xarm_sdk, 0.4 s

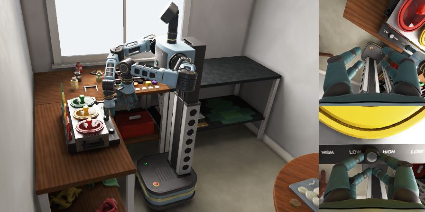R 465 41 66, 1 1 -100, -1 -100 -1, 27, tips 19 -22 130, 19 22 131, -19 6 126, -19 -5 126. L 419 283 278, 0 -1 -100, 50 -87 1, 45, tips 18 31 131, 19 -31 131, -19 -30 131, -19 30 131. Base. Camera 775 1530 1013, -35 -80 -49, -93 37 6
right.set_servo_cartesian([464.6, 41.1, 65.7, -179.7, -0.3, -0.3])
right.set_gripper_position(207)
right.move_thumb(18.6, -21.7, 130.5)
right.move_index(18.6, 21.7, 130.7)
right.move_middle(-18.6, 5.6, 126.0)
right.move_ring(-18.6, -5.4, 125.7)
left.set_servo_cartesian([418.7, 283.2, 277.6, 179.7, 0.0, 30.1])
left.set_gripper_position(345)
left.move_thumb(18.3, 30.7, 131.1)
left.move_index(18.6, -30.9, 131.2)
left.move_middle(-18.6, -29.7, 130.7)
left.move_ring(-18.6, 30.1, 130.9)
base.move(0.0, 0.0, 0.0)

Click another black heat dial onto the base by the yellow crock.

right.set_servo_cartesian([464.1, 40.9, 56.4, -179.6, -0.3, -0.3])
right.set_gripper_position(90)
right.move_thumb(18.6, -2.7, 123.5)
right.move_index(18.6, -10.3, 115.6)
right.move_middle(-18.6, -6.5, 119.0)
right.move_ring(-18.6, 6.6, 118.7)
left.set_servo_cartesian([418.6, 283.1, 277.7, 179.7, 0.0, 30.1])
left.set_gripper_position(347)
left.move_thumb(18.3, 31.6, 131.4)
left.move_index(18.6, -31.0, 131.1)
left.move_middle(-18.6, -29.5, 130.8)
left.move_ring(-18.6, 30.3, 130.9)
